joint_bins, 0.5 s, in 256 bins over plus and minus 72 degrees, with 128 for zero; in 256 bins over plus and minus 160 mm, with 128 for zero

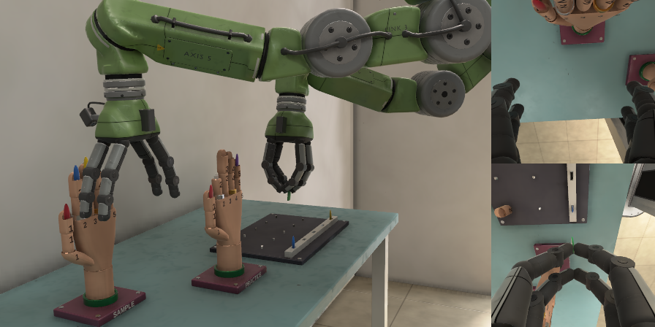R joints -39 -22 59 74 142 130 -10, 360 85 962, -1 20 -98, -100 -8 -1, 0, tips 19 -6 146, 18 8 146, -18 6 146, -18 -5 146. L joints 36 -18 90 31 133 130 -173, 424 449 1007, 0 0 -100, 0 -100 0, 126, tips 18 74 147, 18 -74 147, -18 -74 147, -18 74 147. Torso joints 816. Base. Camera -144 1014 1185, 53 -83 -16, -84 -54 -3

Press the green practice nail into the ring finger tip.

114 157 135 104 113 146 130 0 128 128 128 128 128 128 128 128 128 128 128 128 128 128 128 128 128 128 128 255 128 128 128 128 128 128 128 128 128 128 128 128 128 128 128 128
